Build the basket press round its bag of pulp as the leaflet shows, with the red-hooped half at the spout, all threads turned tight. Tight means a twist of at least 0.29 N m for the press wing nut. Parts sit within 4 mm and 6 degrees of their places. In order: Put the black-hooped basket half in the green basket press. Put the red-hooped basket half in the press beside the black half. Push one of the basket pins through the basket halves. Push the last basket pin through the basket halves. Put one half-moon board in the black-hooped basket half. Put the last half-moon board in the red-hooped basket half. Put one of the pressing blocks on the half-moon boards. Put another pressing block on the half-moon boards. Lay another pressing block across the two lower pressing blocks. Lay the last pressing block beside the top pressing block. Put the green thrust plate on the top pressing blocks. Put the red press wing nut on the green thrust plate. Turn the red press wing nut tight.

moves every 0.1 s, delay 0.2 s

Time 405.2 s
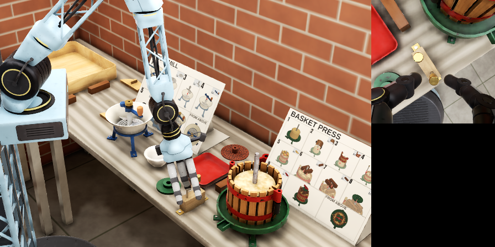C532 R501773599526596497508494400038t500468676i530623658m500530678r470625656e459594612

hold
hold
hold
Rt500503500m500495500
Rt500505500m500494500
hold
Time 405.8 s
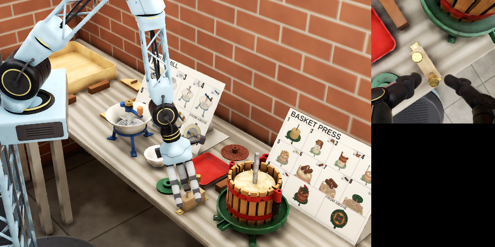C532 R501774599527596496508494400038t500468676i530623658m500529678r470625656e460594612

Rt500505500m500494500
Rt500505500m500494500
Rt500505500m500494500
Rt500505500m500494499
Rt500505500m500494499
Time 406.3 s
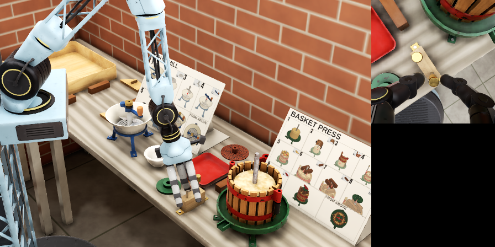C532 R501774599527596496508494400024t500474676i530623658m500522679r470625656e460594612

Rt500505500m500494500
Rt500501500m500499500
Rt500507497i500499500m500488495r500496503
Rt500514493i500496503m500477488r500493506
Rt500520491i500492506m500469484r500493506
Ri500493506r500492506
